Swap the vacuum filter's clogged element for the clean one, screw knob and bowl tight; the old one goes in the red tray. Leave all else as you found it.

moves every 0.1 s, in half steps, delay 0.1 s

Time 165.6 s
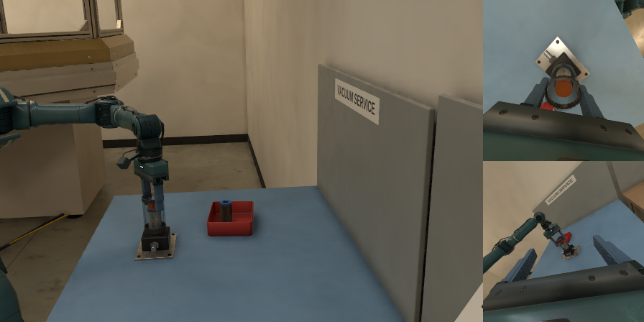C515 R362574503591508541535540415110e265628479 L434614567500600500467500595057e394560630

L500500500500616500500
L500500500500616500500e500496500
L500500500499616502500
L499500502499616502500
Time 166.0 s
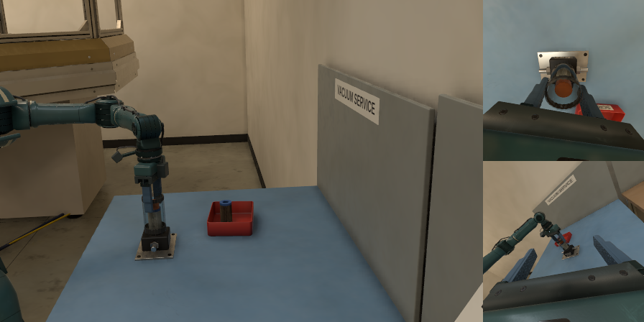C515 R362574503591508541535540415110e264627480 L434614566500600500539500592057e394560630

L499500502499616502500
L499500502499616502500e499492504
Re504504498 L499500502499616502500
L499500502499616502500
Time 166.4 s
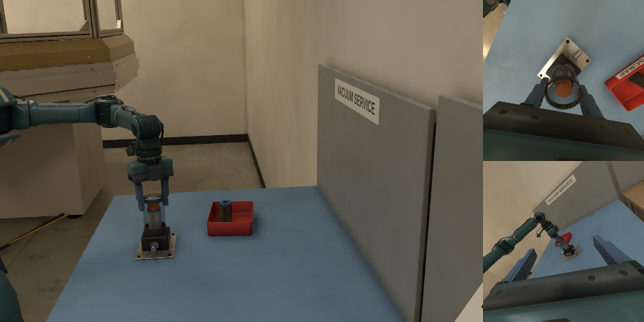C515 R362574503591508541535540415110e265628479 L434615566500600500595499532057e394559630

L499500502499616502500
L499500502499616502500
L499500502499616502500
L502500501499614502500
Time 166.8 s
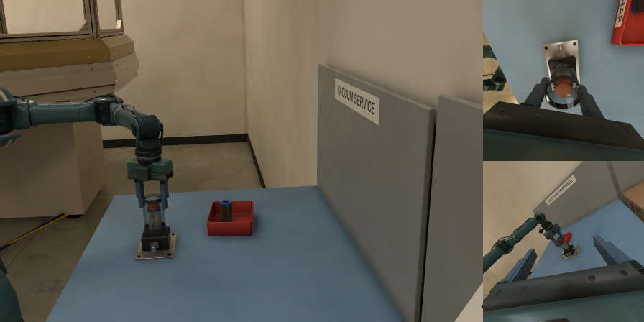C515 R362574503591508541535540415110e265628479 L434615566501600500587499451057e394559630

L502500501499616502500
L502500501499616502500e501494498
L502500501499616502500
L502500501500616503500
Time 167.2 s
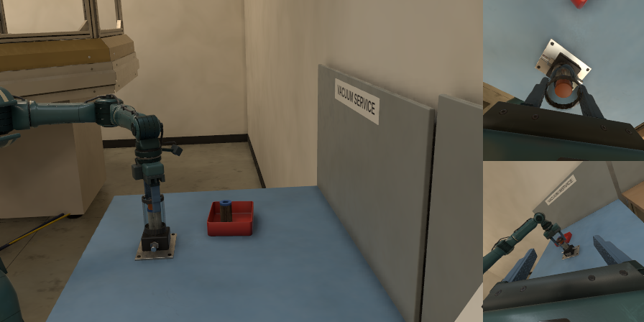C515 R362574503591508541535540415110e265628479 L434615566501600500523500403057e394559630

L502500501500616503500
L502498501500616500500
L502498501500608500500e502496497
L500498500500570500500
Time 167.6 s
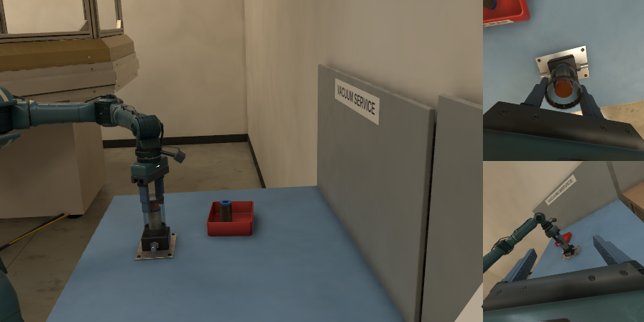C515 R362574503591508541535540415110e265628479 L434615567500600500443500418057e394559630

hold
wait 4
L503498500
hold
hold
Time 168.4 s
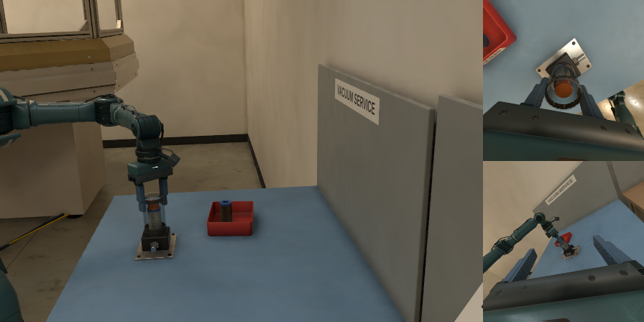C515 R362574503591508541535540415110e265628479 L434615567500600500428500431057e394559630

hold
L500498500500500500510
L500498500500492500500
L500498500502454501500
L500500500502412501500
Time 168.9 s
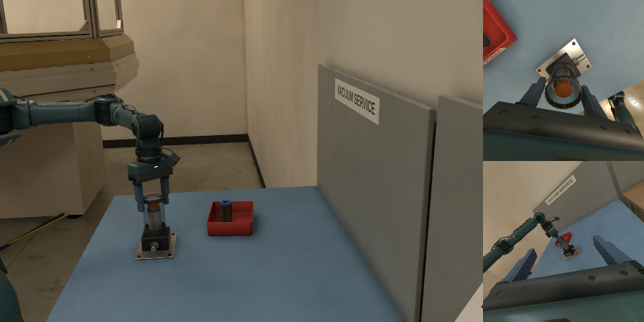C515 R362574503591508541535540415110e265628479 L434614567500600500437500422067e394559630

L500502500500390500500e501500498
L500502500500384500500
L500500500500384500500
L500500500500384500500e501500498
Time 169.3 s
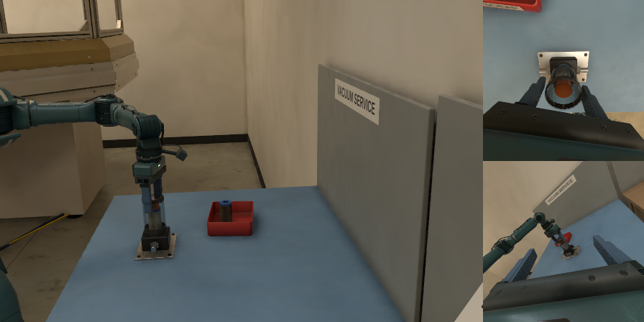C515 R362574503591508541535540415110e265628479 L434614567500600500503500400067e394559630

L500500500500384500500
L500500500500382500500
L500500500502384501500e499496502
L500500500502384501500
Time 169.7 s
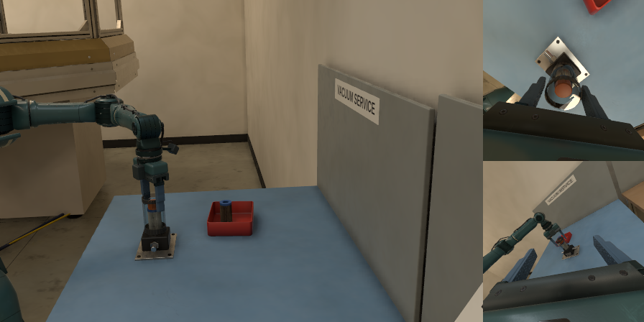C515 R362574503591508541535540415110e265628479 L434614567500600500576500435067e394559630

L500498500500386500500
L500500500500384500500
L500500500500384500500
L500502500502384501500e500496500
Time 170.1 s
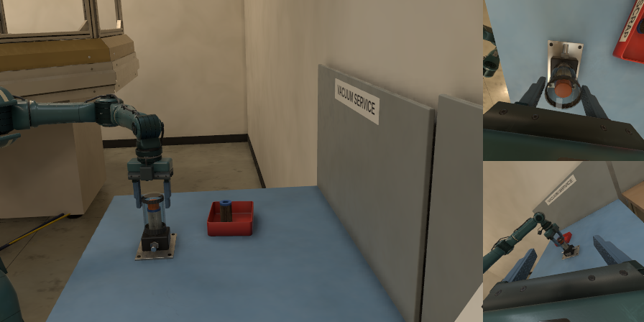C515 R362574503591508541535540415110e265628479 L434614567500600500599500513067e394560630

L500500500502384501500
L500498500500384500500
L500500500500384500500
L500500500500384500500
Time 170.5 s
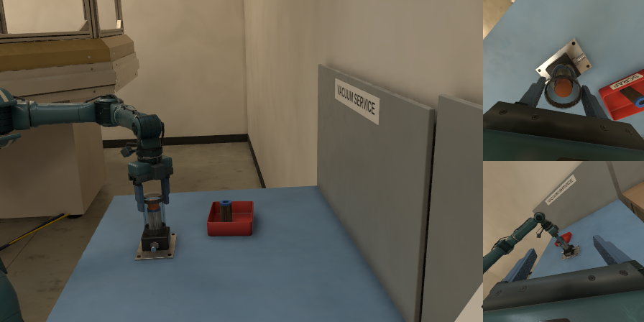C515 R362574503591508541535540415110e265628479 L434614567500600500557500582067e394560630

L500500500500384500500e501498498
L500500500500384500500
L500500500500384500500
L499502502502384501500
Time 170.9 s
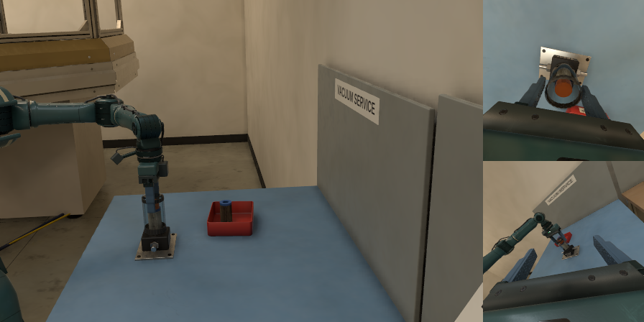C515 R362574503591508541535540415110e265628479 L434614567500600500477500597067e394560630

L500500500500384500500e501500498
L500500500500392500481
L500500500500430500500
L500500500500480500500
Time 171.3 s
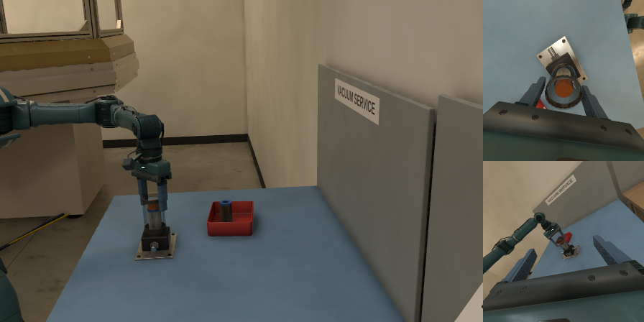C515 R362574503591508541535540415110e265628479 L434614567500600500413500550058e394560630

L500500500500542500500
L500500500500590500500e501496498
L500500500500614500500
L500500500500616500500
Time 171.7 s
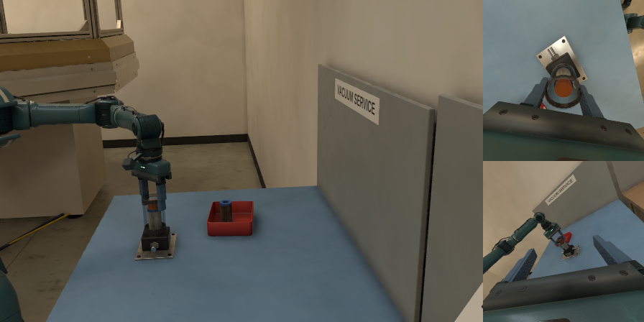C515 R362574503591508541535540415110e265628479 L434614567500600500440500580057e394560630

L498500499500616500500e501496498
L498500499500616500500
L500500500499616502500
L499500502499616502500
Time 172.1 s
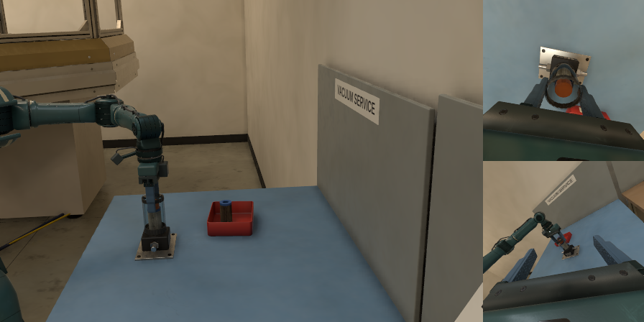C515 R362574503591508541535540415110e265628479 L434614566500600500519500598057e394560630

L499500502499616502500e500498500
Re500500500 L499500502499618502500
L499500502499616502500
L499500502499616502500e499496504
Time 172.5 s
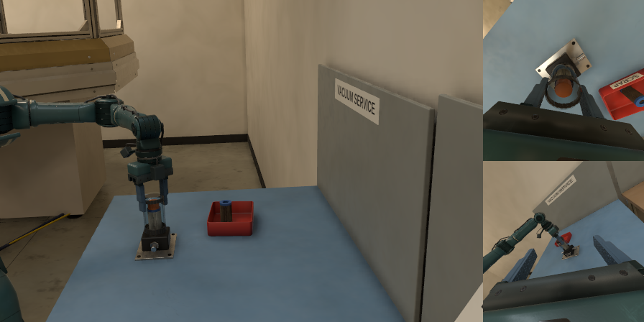C515 R362574503591508541535540415110e265628479 L434615566500600500586499552057e394560630

Re503500500 L499500502499616502500
L499500502499616502500
L500500503499616502500
L500500503499616502500
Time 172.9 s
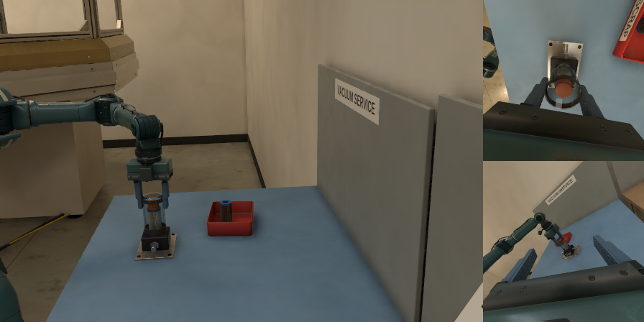C515 R362574503591508541535540415110e265628479 L434615566501600500596499471057e394559630

L500500503499616502500
L502500501499616502500
L502500501500616503500
L502500501500616503500e500492500
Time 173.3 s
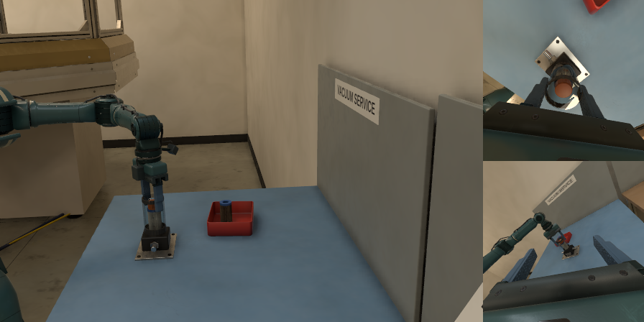C515 R362574503591508541535540415110e265628479 L434615566501600500533500405057e394560630

L502500501500616503500
L502500501502616501500
L502500501500616500500
L502500501500608500500
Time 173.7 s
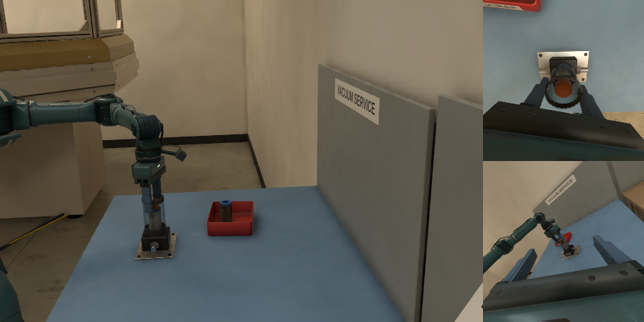C515 R362574503591508541535540415110e265628479 L434615567500600500452500412057e394559630

L503500500500570500500
hold
hold
hold
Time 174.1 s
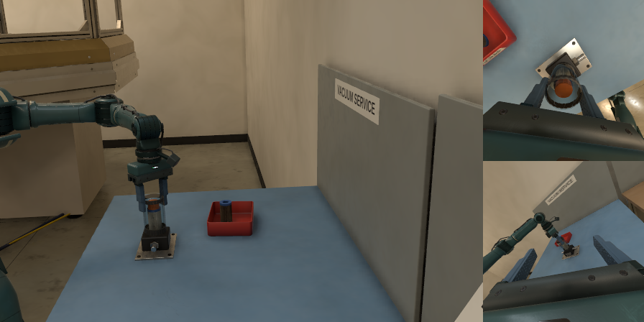C515 R362574503591508541535540415110e265628479 L434615567500600500427500431057e394560630

L500500500500500500510
L500500500500492500500
L500500500502454501500e500492500
L500500500502412501500
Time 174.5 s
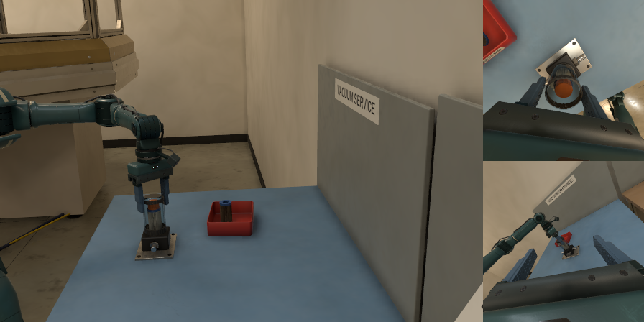C515 R362574503591508541535540415110e265628479 L434615567500600500436500423067e394559630

L501498498500392500500
L500500500500388500500
L500500500500388500500
L500500500500388500500e500498500
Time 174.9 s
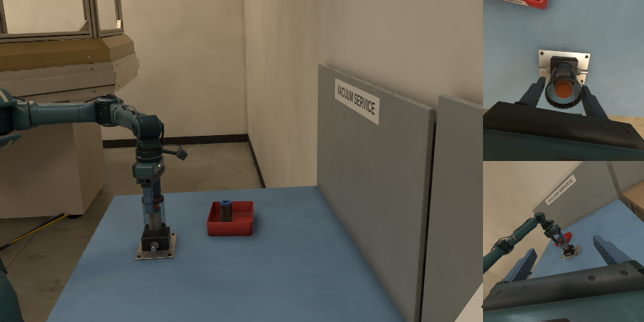C515 R362574503591508541535540415110e266628479 L434615567500600500520500402067e394560630

L500500500500386500500
L500500500502386501500
L500502500502388501500
L500500500500388500500e501500498
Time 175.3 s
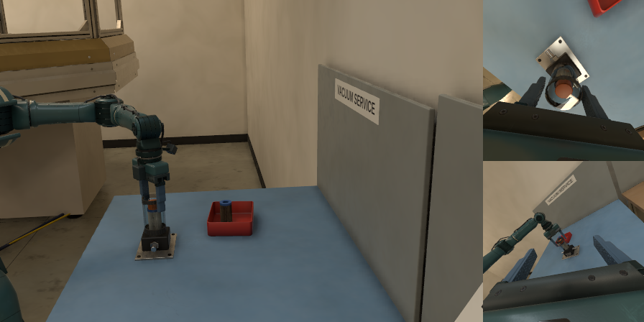C515 R362574503591508541535540415110e265628479 L434615567500600500585500448067e394560630

L500500500500388500500
L500500500500388500500
L500500500502386501500e500498500
L500500500502388501500
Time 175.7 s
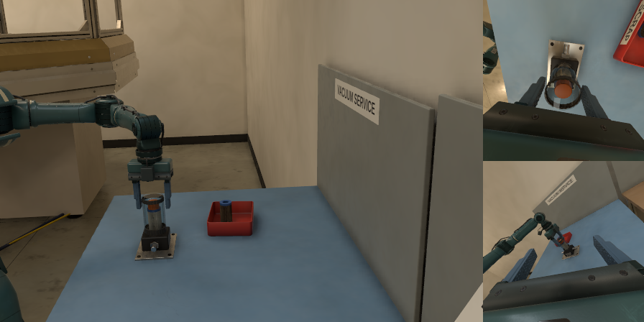C515 R362574503591508541535540415110e265628479 L434615567500600500599500516067e394560630

L500498500500388500500
L500500500500388500500
L500500500500388500500e501498498
L500500500500386500500
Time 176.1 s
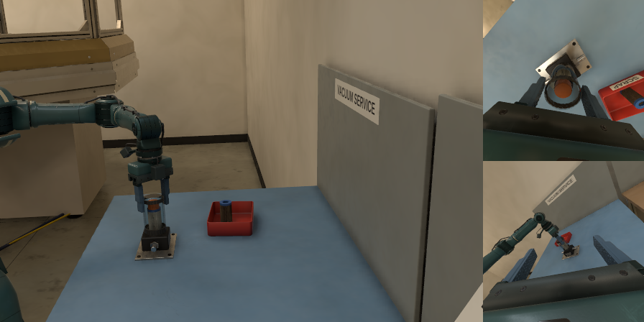C515 R362574503591508541535540415110e265628479 L434615567500600500556500583067e394560630

L500500500500386500500
L499502502502388501500
L500500500502388501500e500496500
L500500500500388500500
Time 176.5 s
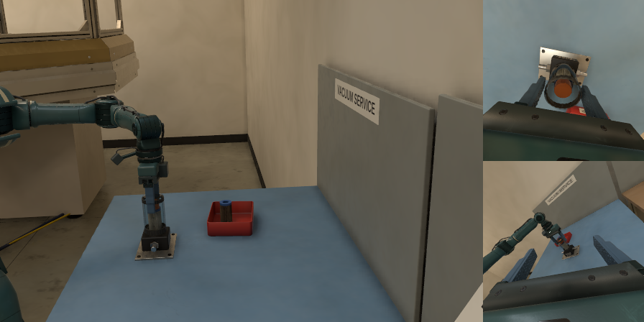C515 R362574503591508541535540415110e265628479 L434615567500600500478500598067e394560630

L500498500500388500500
L500500500500394500481
L500500500500430500500
L500500500500480500500
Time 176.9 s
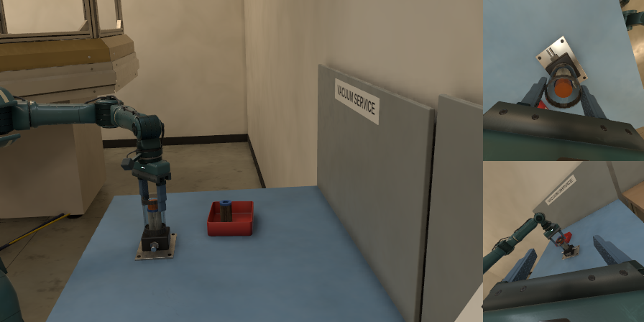C515 R362574503591508541535540415110e265628479 L434615567500600500421500561057e394561630

L500500500500540500500
L500500500500586500500e500496500
L500500500500608500500
L500500500500612500500
